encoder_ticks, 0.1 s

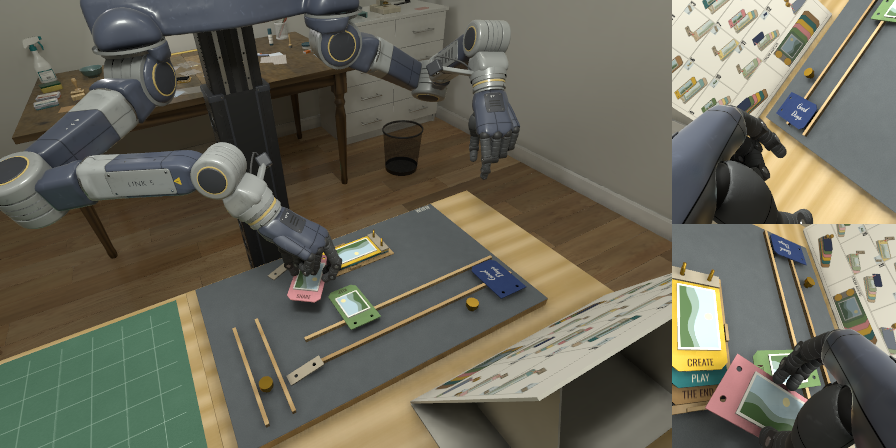R joints 41 75 -91 102 70 -56 8, 473 -49 81, 0 -1 -100, 59 81 -1, 41, tips 14 19 124, 23 74 125, 6 76 126, -10 41 57, -22 41 51. L joints 81 64 -63 106 77 -85 -11, 445 343 163, 0 0 -100, -91 42 0, 35, tips 15 -12 124, 15 -82 125, 6 -43 74, -10 -40 66, -22 -40 59. Torso joints 530. Base. Camera 955 -198 571, -73 31 -61, 44 90 -6
2519,2902,1014,3206,2848,1412,2136,41,14,19,124,23,74,125,6,76,126,-10,41,57,-22,41,51,2974,2777,1332,3250,2920,1086,1920,35,15,-12,124,15,-82,125,6,-43,74,-10,-40,66,-22,-40,59,530,0,0,2048

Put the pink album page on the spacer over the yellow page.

2444,2890,1010,3267,2647,1329,2475,27,16,33,121,23,68,124,6,69,124,-10,42,56,-21,42,51,2974,2776,1331,3250,2919,1087,1920,35,15,-12,124,15,-82,125,6,-44,75,-10,-40,66,-21,-40,58,530,0,0,2048
